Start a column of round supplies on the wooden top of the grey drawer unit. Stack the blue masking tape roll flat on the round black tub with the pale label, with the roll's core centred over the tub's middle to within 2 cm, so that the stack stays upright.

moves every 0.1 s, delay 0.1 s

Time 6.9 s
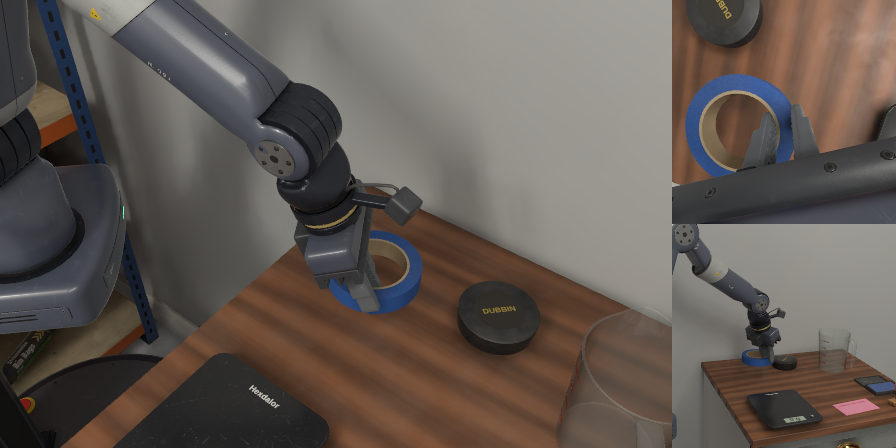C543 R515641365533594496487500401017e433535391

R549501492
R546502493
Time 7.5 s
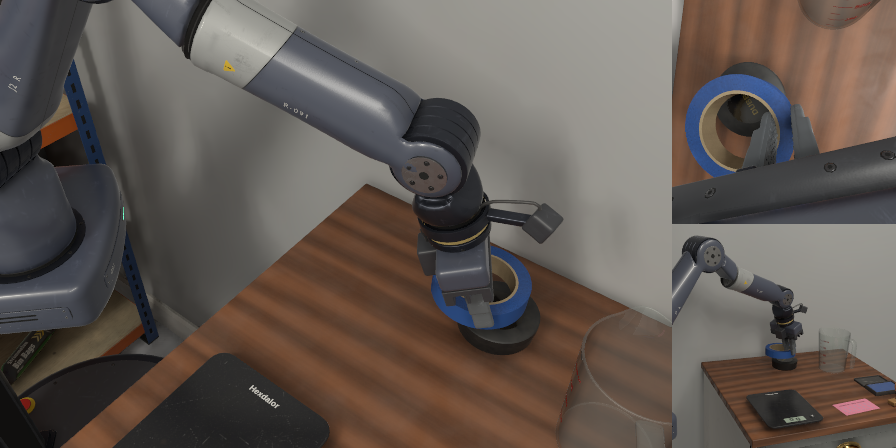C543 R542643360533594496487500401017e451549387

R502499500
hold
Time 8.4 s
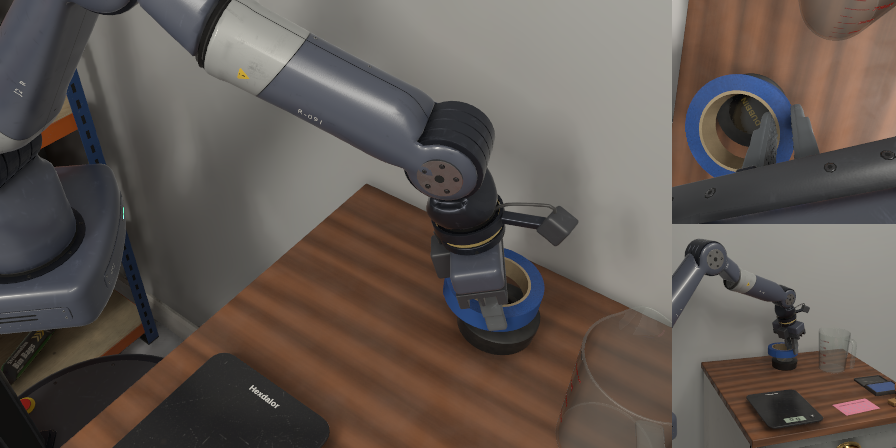C543 R543643360534594496487500401017e451549387

R502502500
R505506499
R506510499
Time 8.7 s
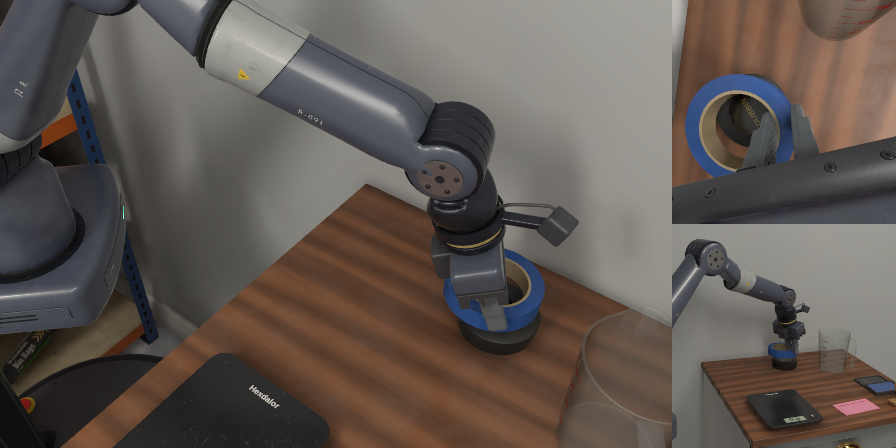C543 R545644360534594496487500401017e452551387

R505512499
R503511499
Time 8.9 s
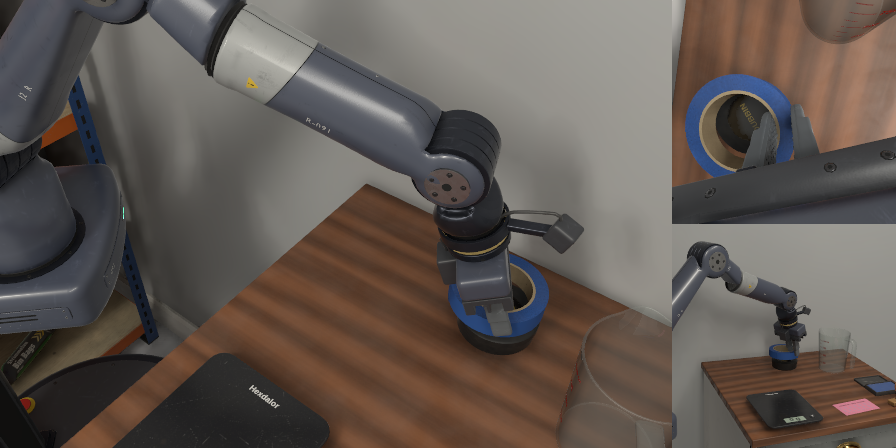C543 R546646360533594496487500401017e454553386

R501508500
R499504500
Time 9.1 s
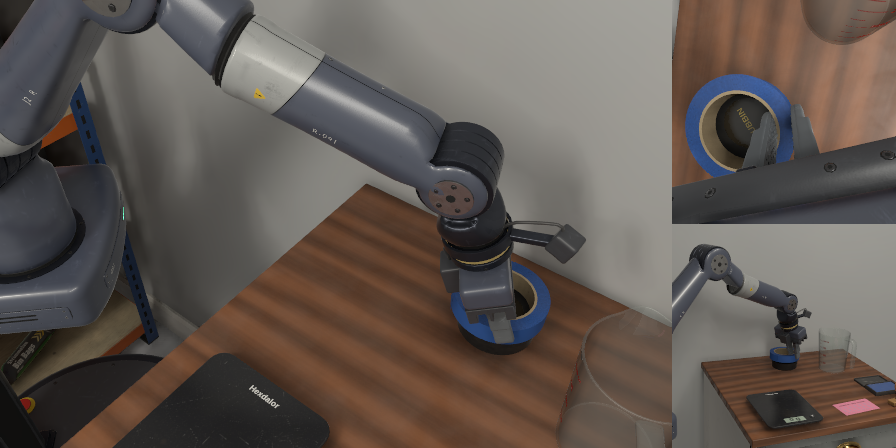C543 R546649359534594496487500401017e455554386

hold
hold
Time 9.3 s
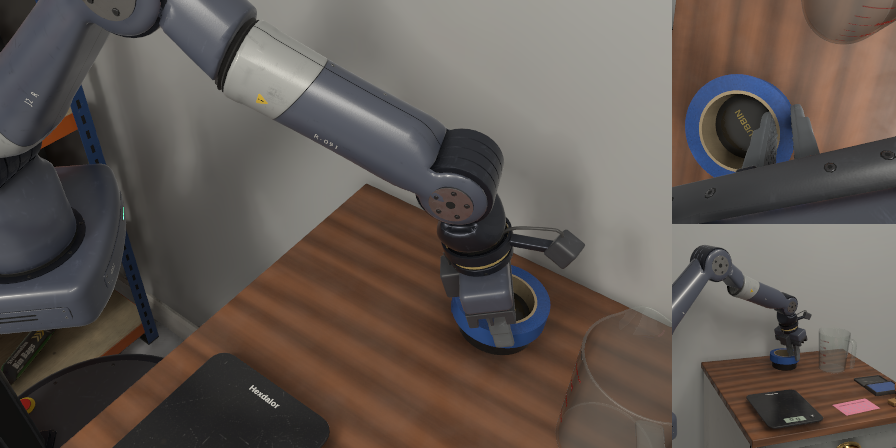C543 R546650359534594496487500401017e455554386

R499499500500500500525
hold
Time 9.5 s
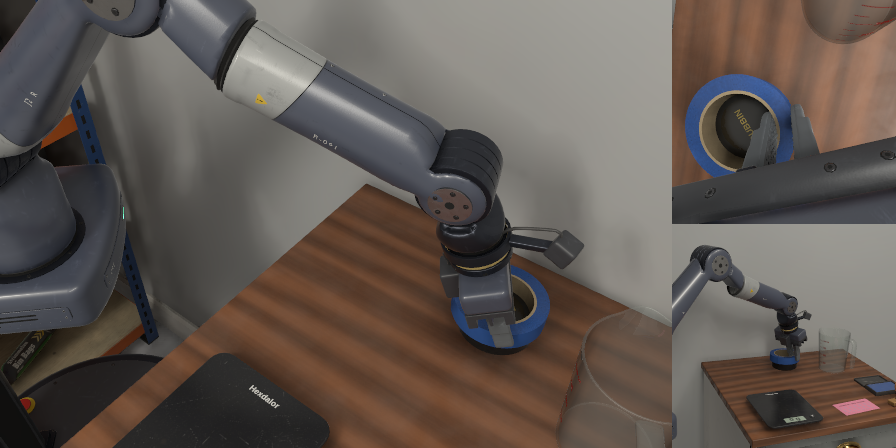C543 R546650359534594496487500401018e455554386

hold
hold
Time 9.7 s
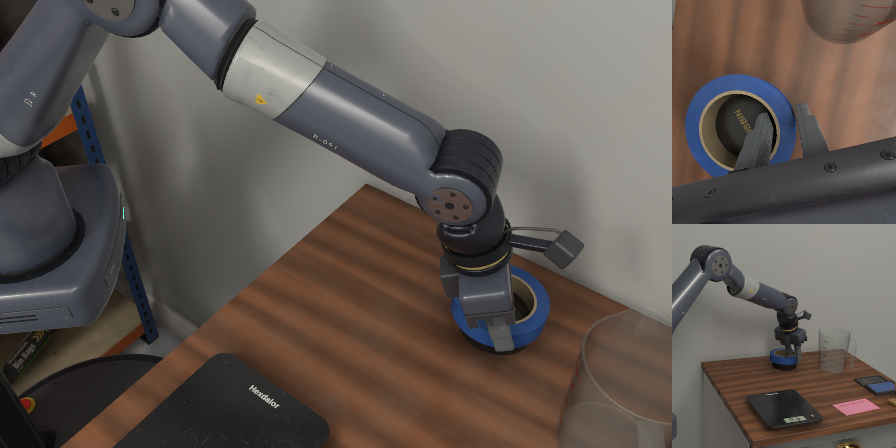C543 R546649359534594496487500401036e455554386

hold
hold
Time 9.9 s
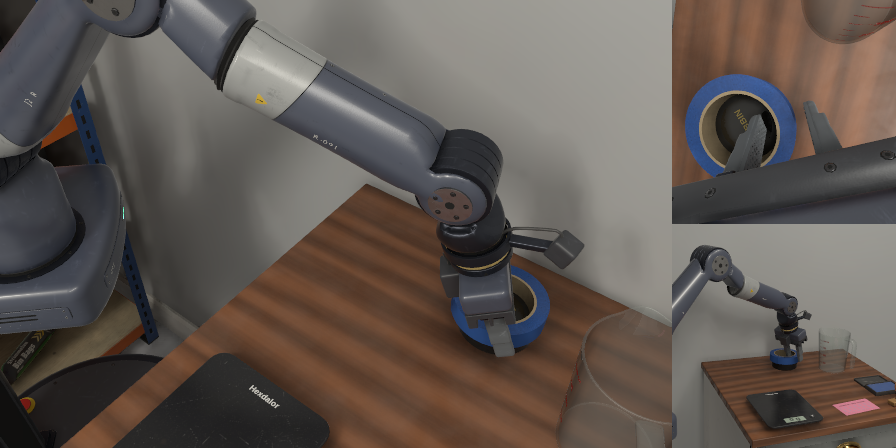C543 R546650359534594496487500401042e455554386

R498497500
R496491501
R493483501
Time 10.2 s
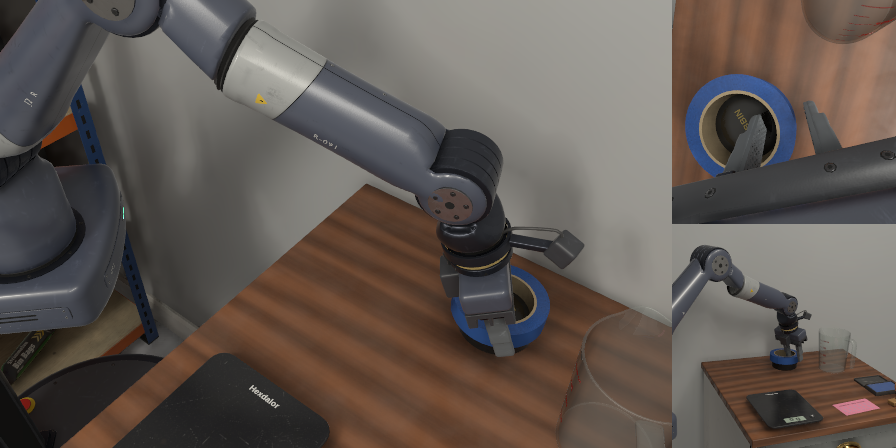C543 R546649360534594496487500401042e454553386

R489471501
R485462501
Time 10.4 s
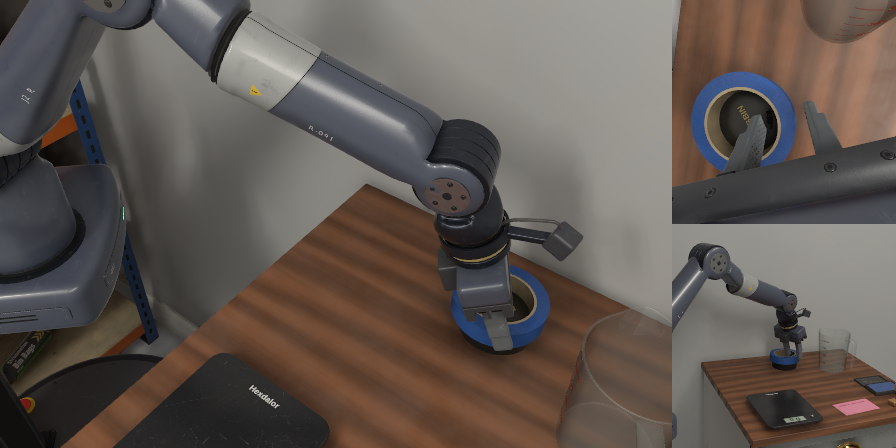C543 R544644360534594496487500401042e451550387

R484460502
R485462502
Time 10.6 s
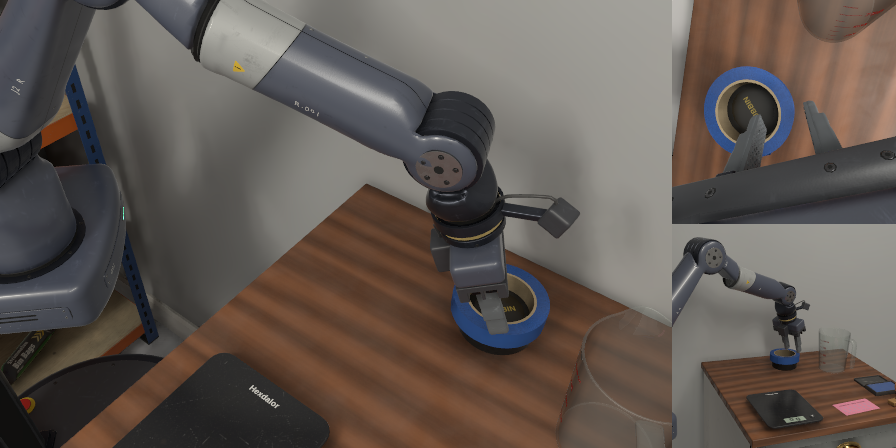C543 R541636360534594496487500401042e446545388

R489472501
R493483501
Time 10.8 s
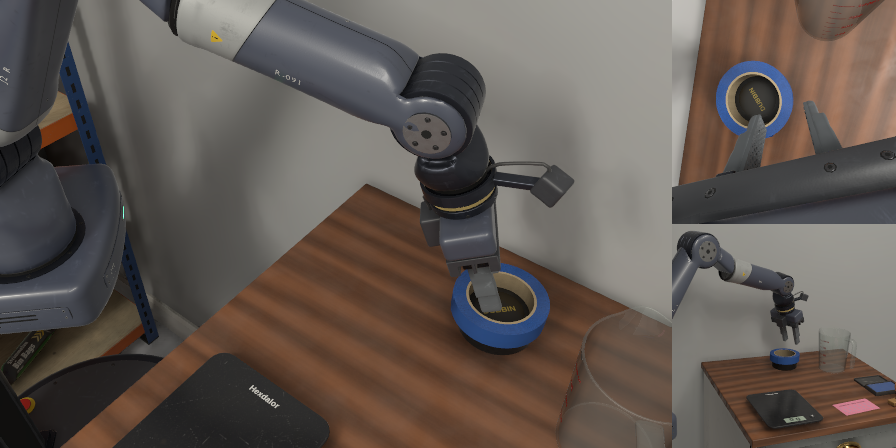C543 R538628361534594496487500401042e443542389

R497492500
hold
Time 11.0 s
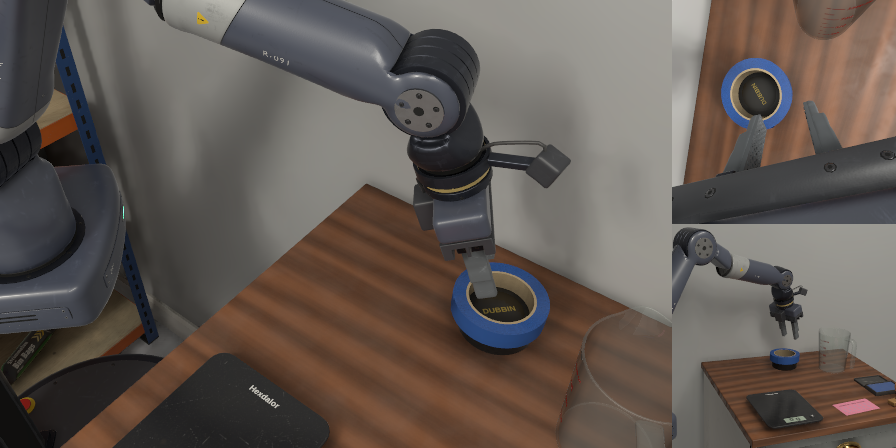C543 R537625361534594496487500401042e442541390

hold
hold
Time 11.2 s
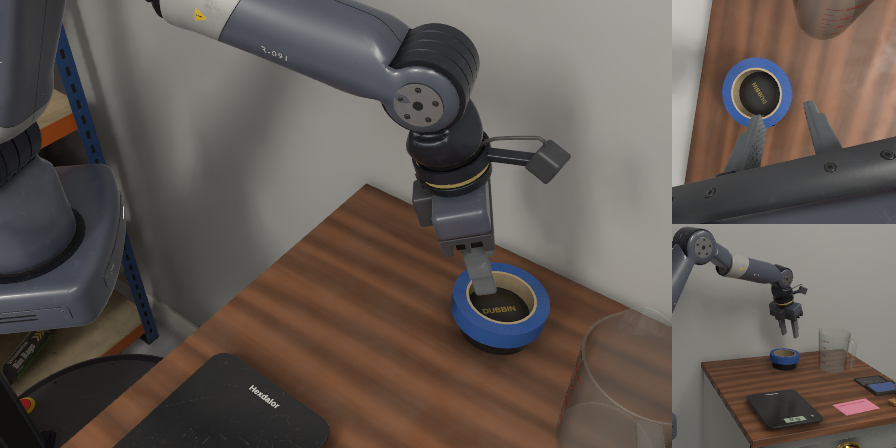C543 R537625361534594496487500401042e442541390

hold
hold
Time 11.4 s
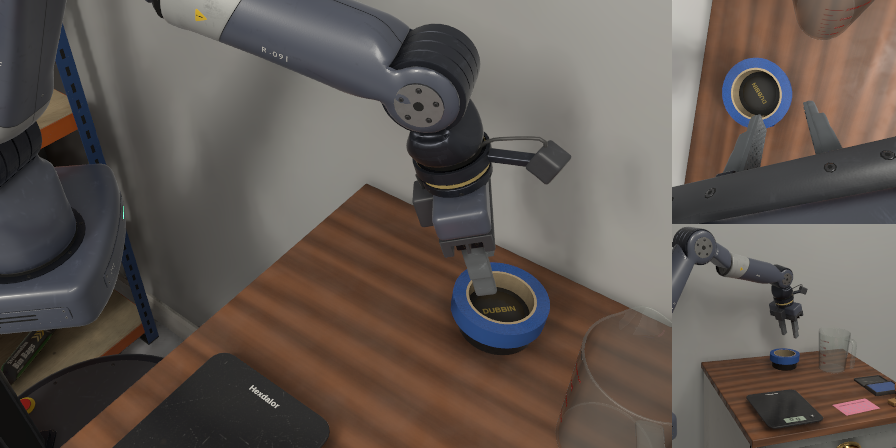C543 R537625361534594496487500401042e442541390

hold
hold
